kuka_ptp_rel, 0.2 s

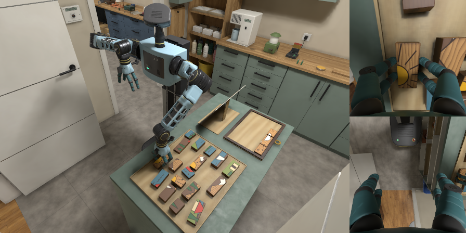R joints 111 14 -82 101 113 -98 1, 347 29 1169, 0 0 -100, 0 100 0, 112, tips 19 -66 131, 19 66 131, -19 66 131, -19 -66 131. L joints -55 127 15 93 -65 46 106, 456 414 889, 0 0 -100, 0 100 0, 42, tips 19 29 131, 19 -29 131, -19 -29 131, -19 29 131. Torso joints 748. Base. Camera 902 892 1787, -56 -50 -66, -67 74 2

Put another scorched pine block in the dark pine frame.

R: PTP_REL {A1 0.01, A2 0.03, A3 0.01, A4 0.06, A5 0.01, A6 0.01, A7 0.04}
L: PTP_REL {A1 2.69, A2 -0.55, A3 -0.84, A4 1.18, A5 -0.15, A6 1.40, A7 0.14}
L: GRIP(27.3)
L: SET_thumb({thumb_x 0.0, thumb_y 1.2, thumb_z 0.5})
L: SET_index({index_x 0.0, index_y -0.1, index_z -0.4})
L: SET_middle({middle_x 0.0, middle_y 0.3, middle_z -0.4})
L: SET_ring({ring_x 0.0, ring_y 1.6, ring_z 0.5})
